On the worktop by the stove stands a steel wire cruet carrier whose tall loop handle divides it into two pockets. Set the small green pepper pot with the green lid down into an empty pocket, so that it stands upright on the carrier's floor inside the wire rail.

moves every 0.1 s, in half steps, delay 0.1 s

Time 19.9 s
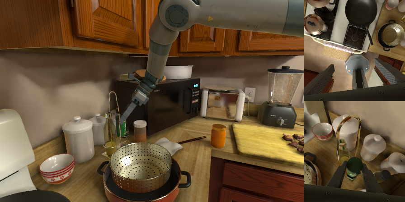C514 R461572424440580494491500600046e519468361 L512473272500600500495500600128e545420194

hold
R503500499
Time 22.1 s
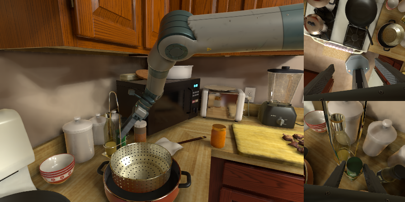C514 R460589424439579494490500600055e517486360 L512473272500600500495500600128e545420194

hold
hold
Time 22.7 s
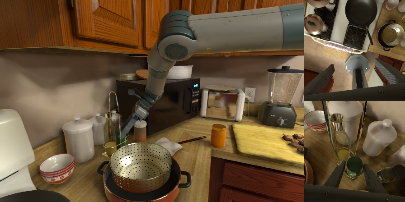C514 R461589424439579494490500600055e517486360 L512473272500600500495500600128e545420194

R525470501
R535456501
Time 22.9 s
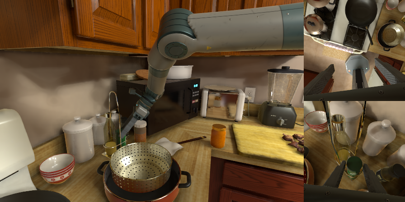C514 R462587424439579494491500600055e517484360 L512473272500600500495500600128e545420194

R546444502
R554434502
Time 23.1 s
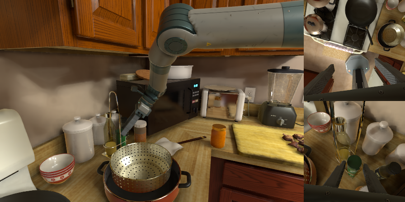C514 R465583425439579494491500600055e517480359 L512473272500600500495500600128e545420194

R562426503
R562426503
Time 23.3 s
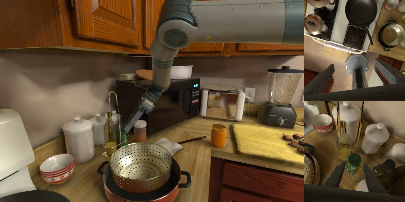C514 R470577425439579494491500600055e517475359 L512473272500600500495500600128e545420194

R558432503
R546444502
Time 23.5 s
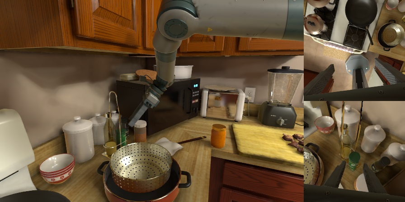C514 R475571425439579494491500600055e518470358 L512473272500600500495500600128e545420194

R533460502
R521474500
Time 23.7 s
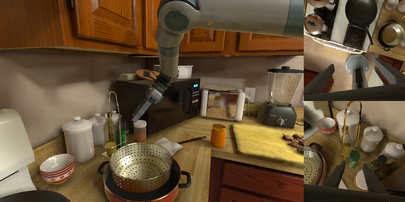C514 R478568426439579494491500600055e518467358 L512473272500600500495500600128e545420194

hold
hold
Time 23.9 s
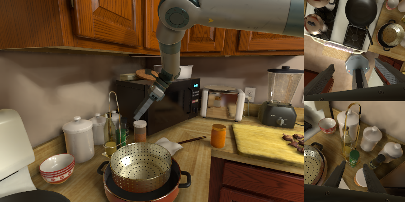C514 R479566426439579494490500600055e519466359 L512473272500600500495500600128e545420194

hold
hold
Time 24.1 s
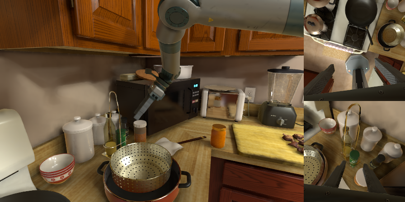C514 R479566426439579494490500600055e519466359 L512473272500600500495500600128e545420194

hold
hold
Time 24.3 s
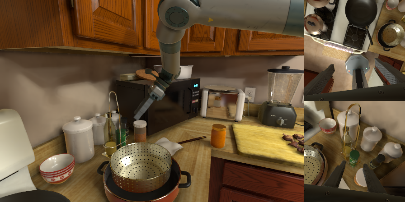C514 R479566426439579494490500600055e519466359 L512473272500600500495500600128e545420194

hold
hold
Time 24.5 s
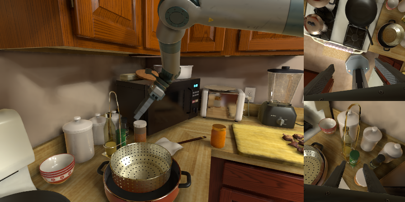C514 R479566426439579494490500600055e519466359 L512473272500600500495500600128e545420194

hold
hold
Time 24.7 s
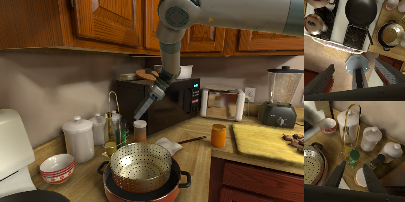C514 R479566426439579494490500600055e519466359 L512473272500600500495500600128e545420194

done
